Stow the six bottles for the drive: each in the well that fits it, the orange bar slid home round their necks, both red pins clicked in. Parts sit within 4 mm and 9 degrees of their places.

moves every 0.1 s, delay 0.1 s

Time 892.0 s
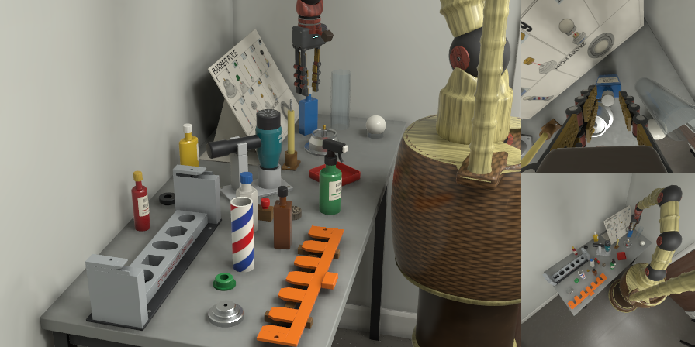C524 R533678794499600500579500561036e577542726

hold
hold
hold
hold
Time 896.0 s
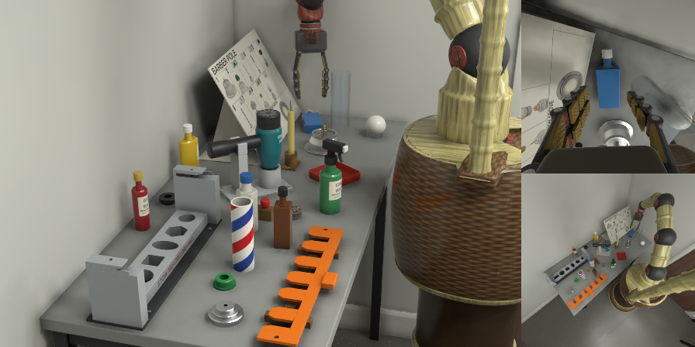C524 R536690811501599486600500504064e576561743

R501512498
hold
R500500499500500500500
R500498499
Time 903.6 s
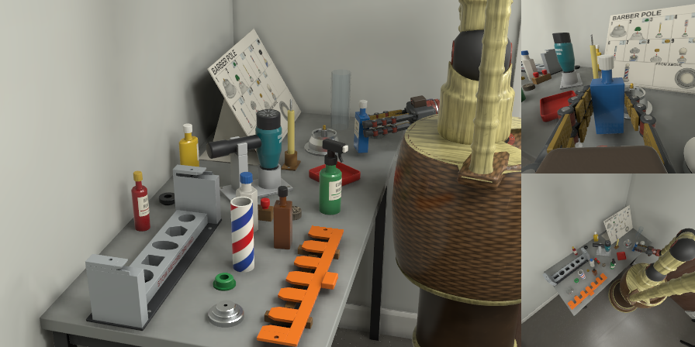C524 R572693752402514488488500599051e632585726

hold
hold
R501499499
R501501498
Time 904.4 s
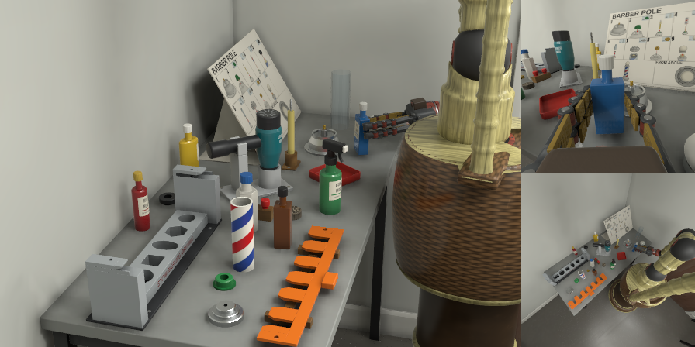C524 R572694752402514487487500599051e632586727

R501503499
R501503499
R501503499
R500503498
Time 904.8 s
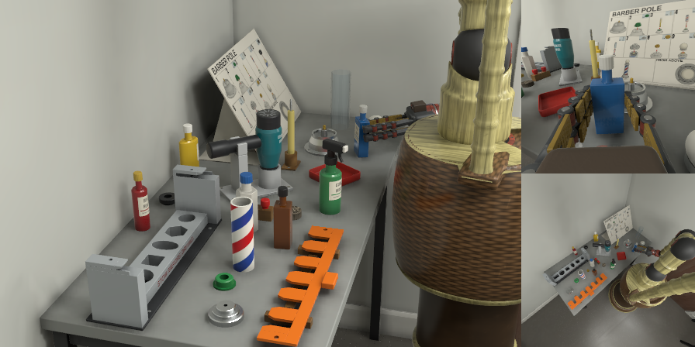C524 R572696752402514488487500599051e633588727

R500498499
R500498499
hold
hold
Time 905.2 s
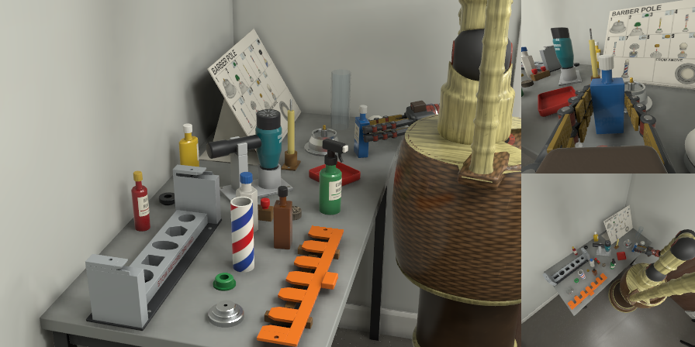C524 R572696752402514488488500599051e633588727

hold
hold
R500498498500500501519
hold
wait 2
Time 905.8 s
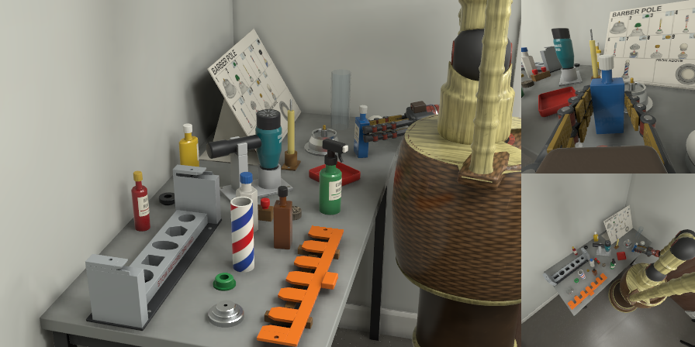C524 R572696752402513488488500599051e633589727

hold
hold
hold
hold
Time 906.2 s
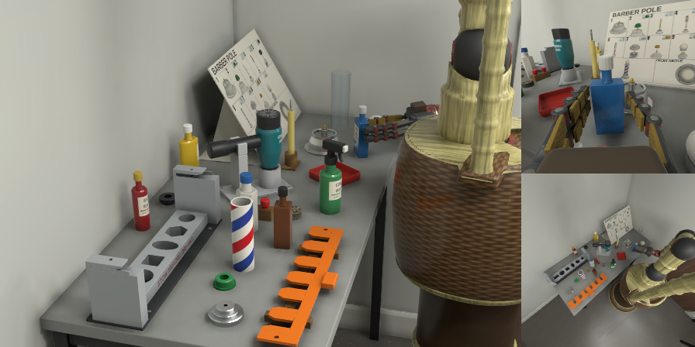C524 R572696752402513488488500599062e633589727

hold
R504496499501500498500
R509491500501500497500
R513486501501500492500
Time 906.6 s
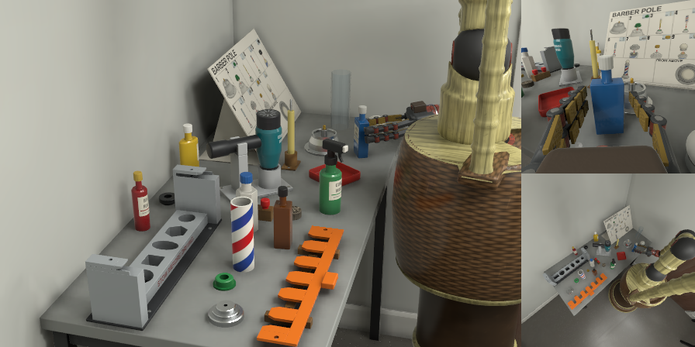C524 R572696752402513488488500599070e633588727

R515484501502500486500
R514483501503500481500
R511482500503499480500
R507483500502499479500
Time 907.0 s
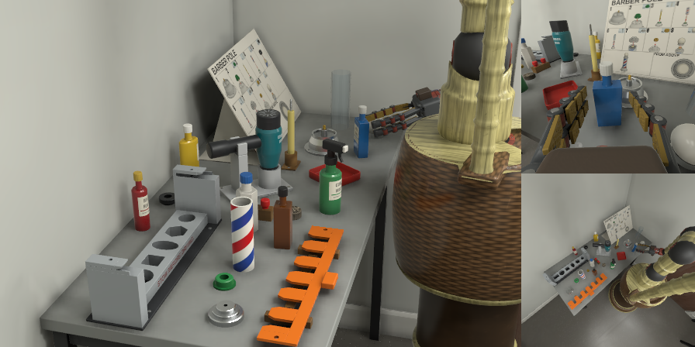C524 R577692753404527489488500599070e633574720

R504483500502499479500
R502484500502499479500
R501483499503499480500
R500484499503499480500
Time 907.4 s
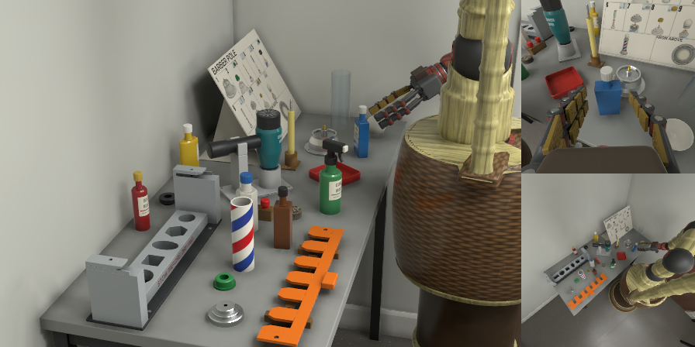C524 R579685753418556490488500599070e627556707

R500484499502500480484
R499484499502500479500
R498485498502500479500
R496485498502499479500
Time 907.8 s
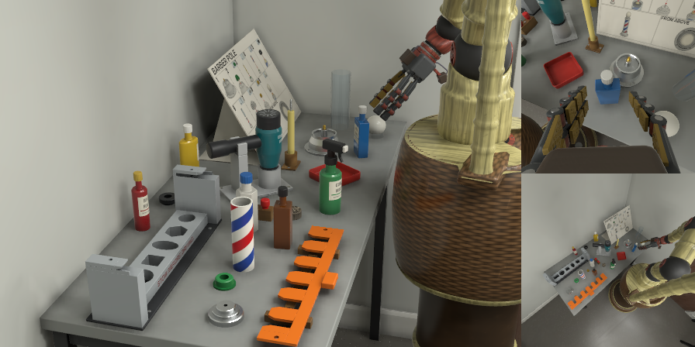C524 R579680753434575492488500599070e620544694

R496485498502499479500
R494485499502499480500
R492486498502500480500
R489488497502500480500
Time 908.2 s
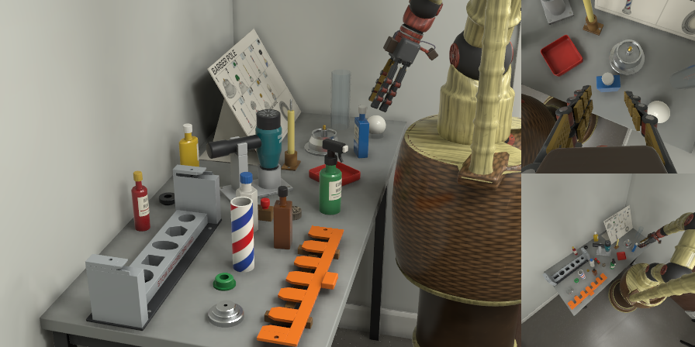C524 R577674753462592495488500599054e615534685

R487489497503500480500
R486492497502500482500
R486493498502500484500
R488495498501500489500
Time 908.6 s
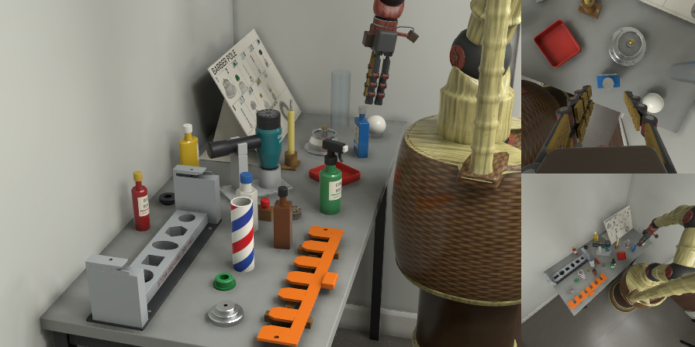C524 R572670752488599499488499599054e609529683

R491496499501500493500
hold
hold
R501498499500501500500
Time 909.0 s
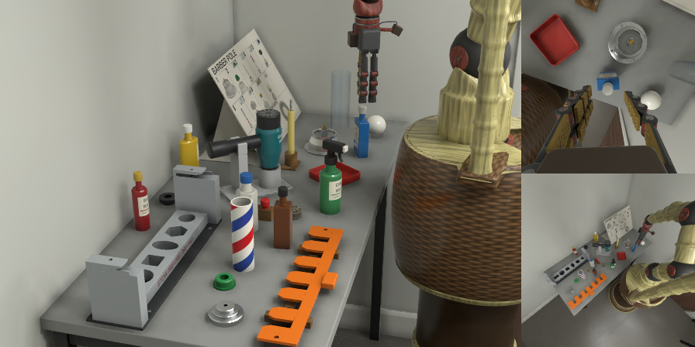C524 R568669752500600500487500599054e605529684

hold
hold
hold
hold
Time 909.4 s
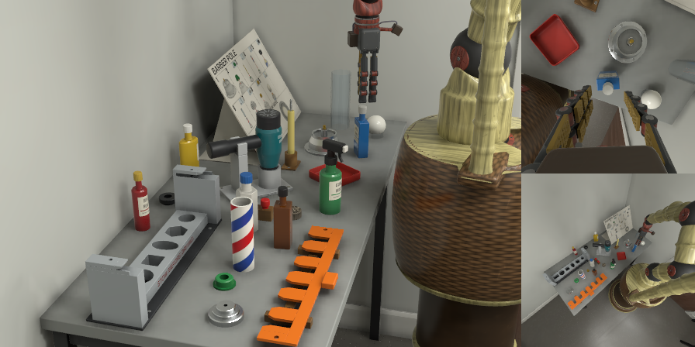C524 R568669752500600500488500599054e605529684

hold
R501499499
hold
R501499499
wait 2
R500504499500499500482
R498510499
R498517498500498500500
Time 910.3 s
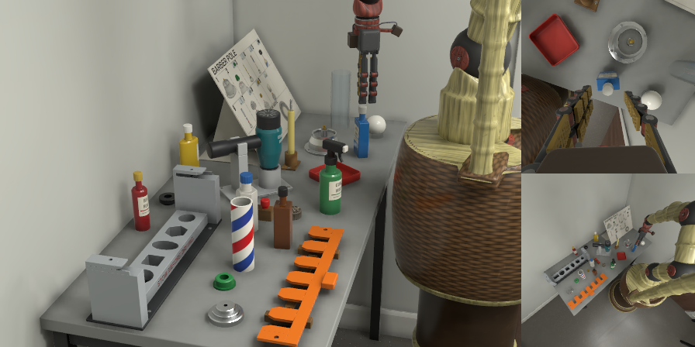C524 R568670752500600500488500599054e605529685

R499520499
R500518499
R501511499
R501504499
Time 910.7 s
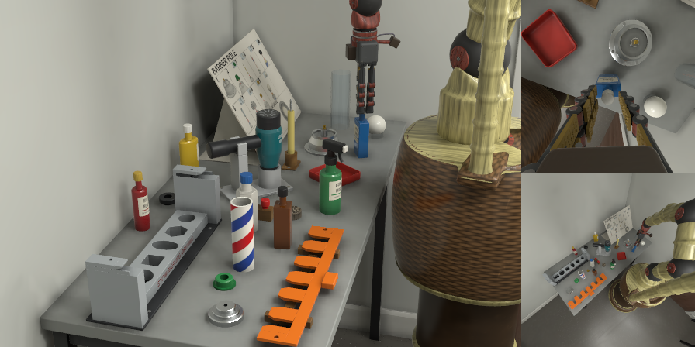C524 R567678752500600500486500599036e602532689

hold
R501499499
R501499499500500501464
hold
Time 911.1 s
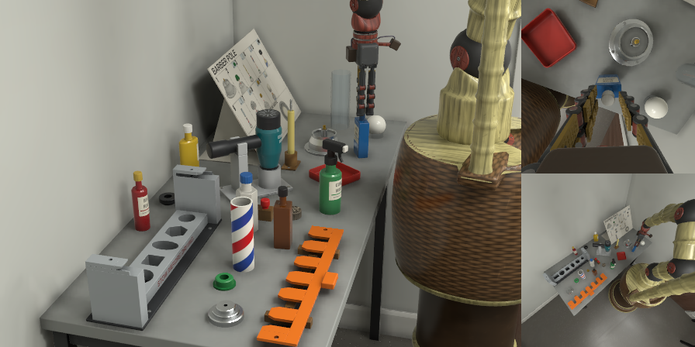C524 R567679752500600500486500599036e602533690

hold
hold
hold
hold
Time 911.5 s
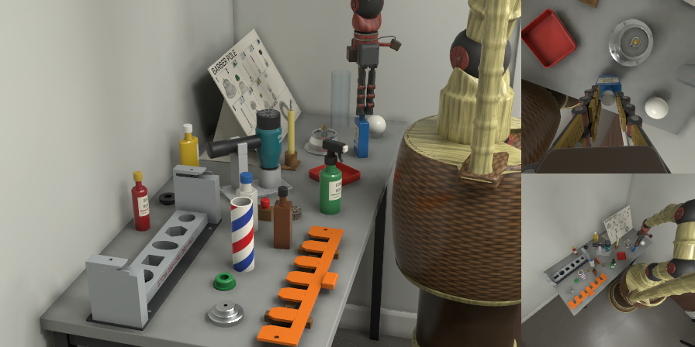C524 R567679752499600500486500599021e602533690

hold
hold
hold
hold
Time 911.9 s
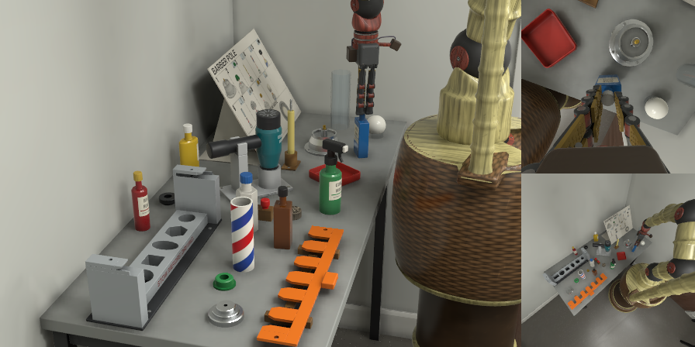C524 R567679752499600500486500599020e602533690

R500490499
R500481499
R499465498501500500500
R499455495
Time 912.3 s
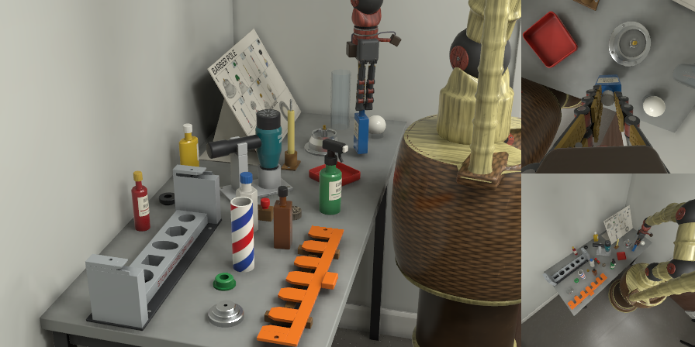C524 R567674751499600500486500599020e603531688

R495447493
R493449489
R490452486
R488456484499501500500
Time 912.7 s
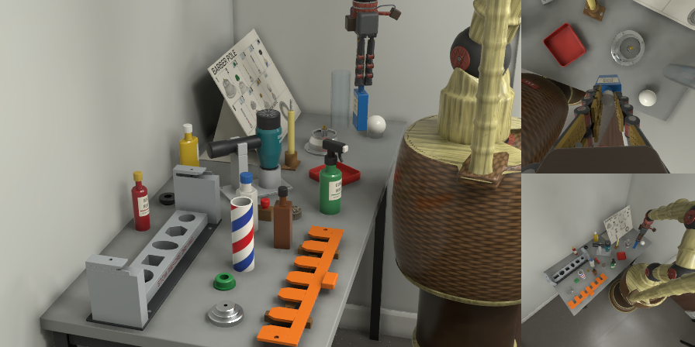C524 R565655748499600501486499599020e608525677

R485458479
R482460474499502500500
R479463471
R478467468499502500500
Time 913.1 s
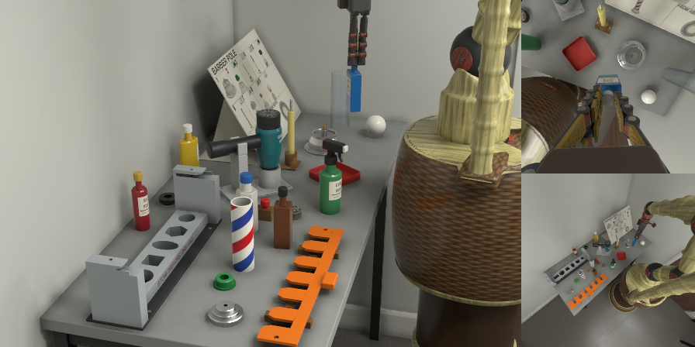C524 R559639740500600501488499599020e613520667

R474471464499502500500
R471474460499502500500e510499488
R469478457499502501500
R468481455499503501500
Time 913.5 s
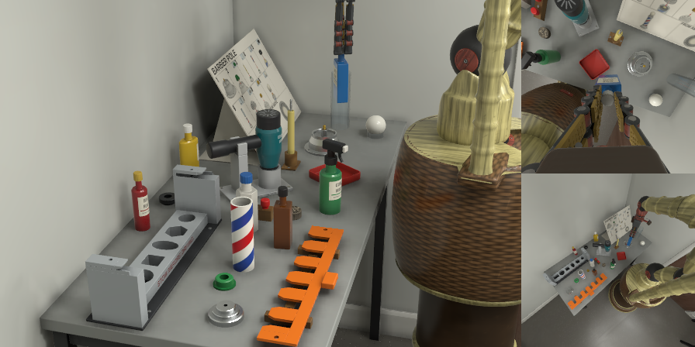C524 R548629725501600501491499600020e618519661

R467484454499503501500
R466488453499503501500
R465492452499503501500
R465494452499504501500
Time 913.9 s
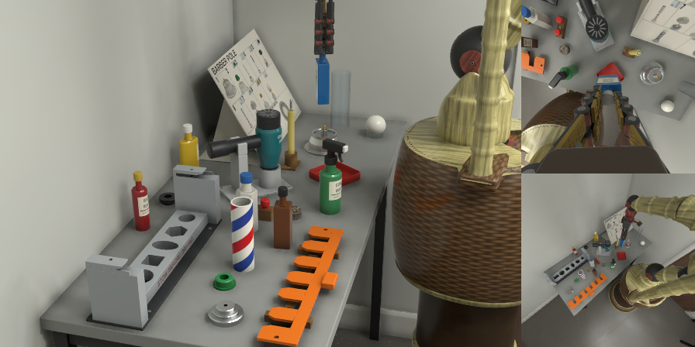C524 R534624707500600502495498600020e620518659

R465496452499504501500
R465499452498504501500
R465500451498503501500
R465502451498504501500
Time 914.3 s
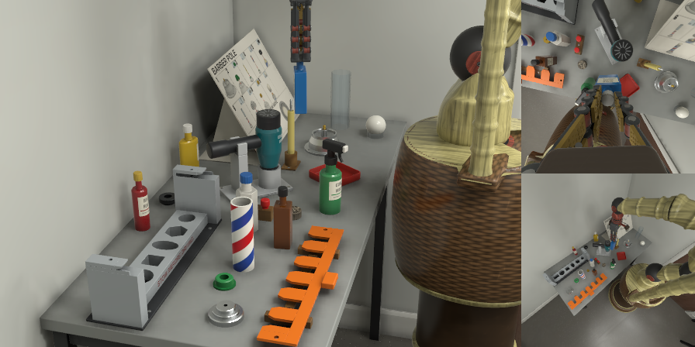C524 R520623688500600501500499600020e616518661

R465503452499504501500
R466505452499504501500
R466506452499504501500
R466506452499504501500
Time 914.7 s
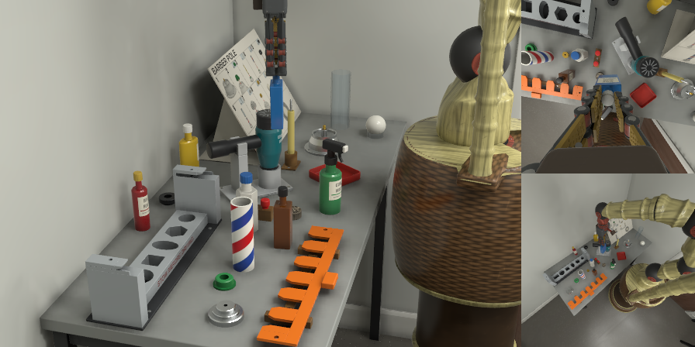C524 R506625669500600501505499600020e605518662

R465507452499504501500
R465507452499504501500
R465508452499504501500
R466508452499504501500
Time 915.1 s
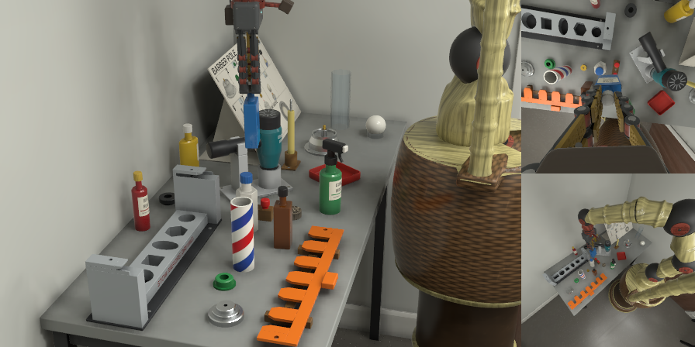C524 R492628650500600501511499599020e591521659

R466509452499504501500
R466508452499504501500
R466509452499503501500
R466510452499503501500
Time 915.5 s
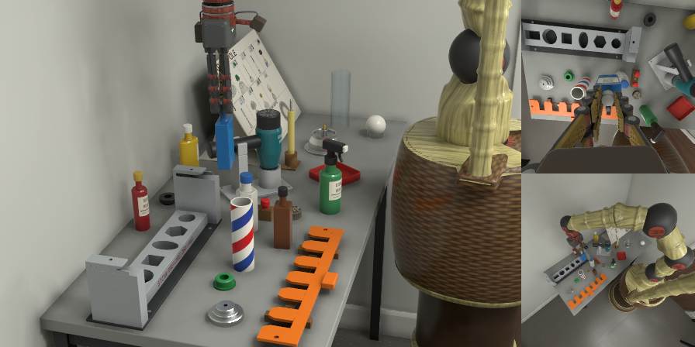C524 R477632630500600501516499599020e576526652

R466511453499503501500
R466511453499504501500
R467512453499504501500
R467513453499503501500
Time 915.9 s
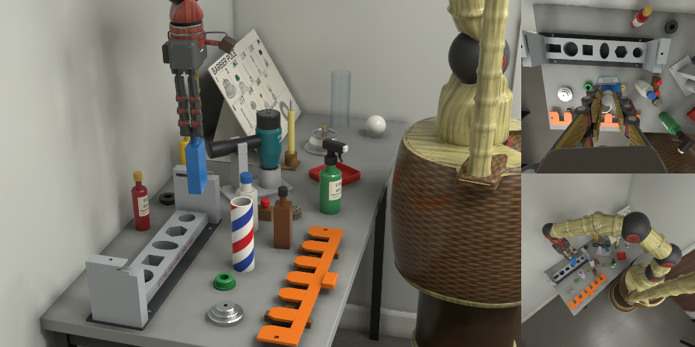C524 R465636614501600501520499598020e561534643

R467514453499503502500
R467516453499503502500
R467518454499503501500
R468520455499502501500
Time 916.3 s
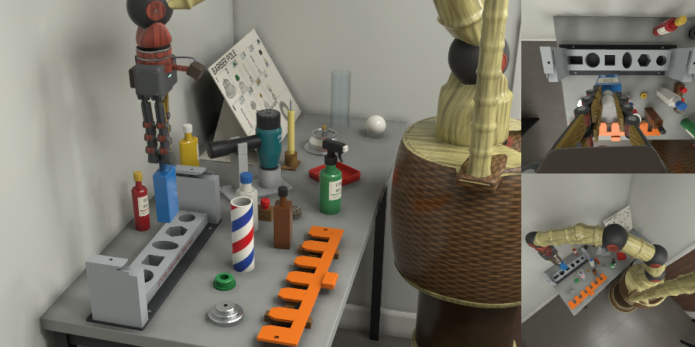C524 R450643593500600501525499597020e547546632

R469523457499502501500
R472525460499502502500
R478527467499502501500
R484527475
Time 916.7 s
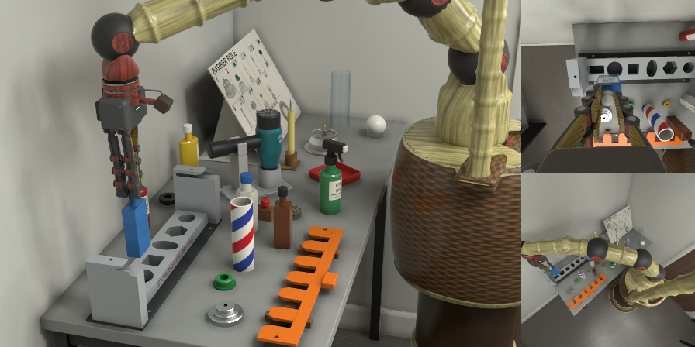C524 R437653576500600501527499596020e533564622

R490528484499501501500
R495528491
R499523496
R501514499
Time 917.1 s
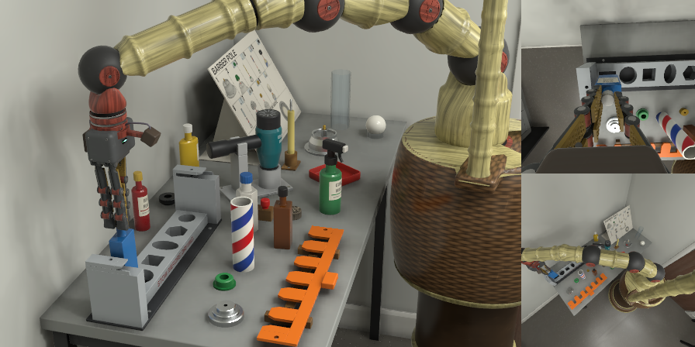C524 R433665570500600500528500596020e527577616

R502506500
hold
hold
R502497501
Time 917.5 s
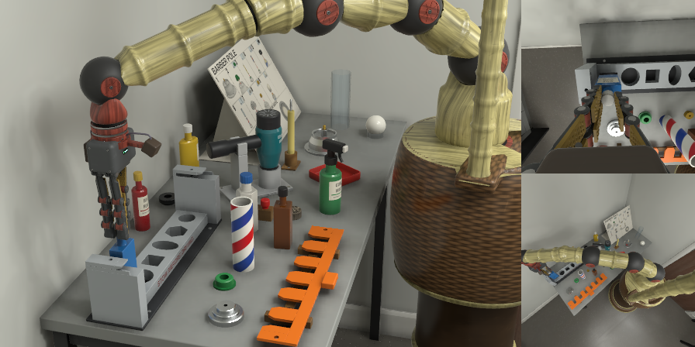C524 R433668570499600500528500596020e527579616

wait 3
R503497502
R503496503
hold
hold
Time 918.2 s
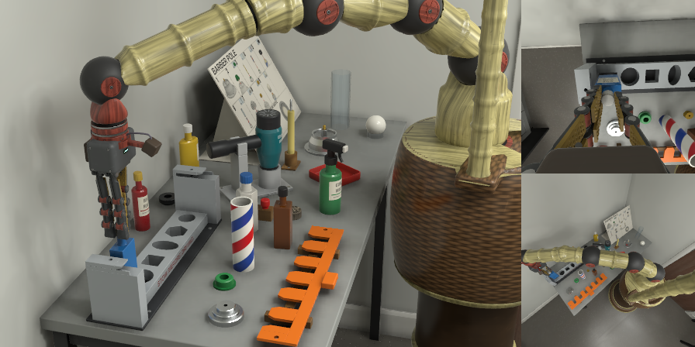C524 R433668570500600500528500596020e527579616

hold
hold
R502499500500500501500
R502500500499501502500
